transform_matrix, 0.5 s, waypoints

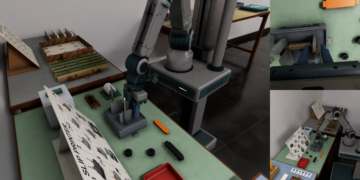R 478 114 83, 10 -1 -99, 11 99 0, 31. Base. Camera 853 615 610, -51 -66 -55, -78 62 -2
matrix: -0.988 0.114 0.102 0.478 0.114 0.993 -0.010 0.114 -0.102 0.002 -0.995 0.083; gripper: 0.031
base: 0.000 0.000 0.000

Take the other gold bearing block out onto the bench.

matrix: -0.988 0.114 0.102 0.478 0.113 0.993 -0.010 0.114 -0.102 0.002 -0.995 0.099; gripper: 0.000
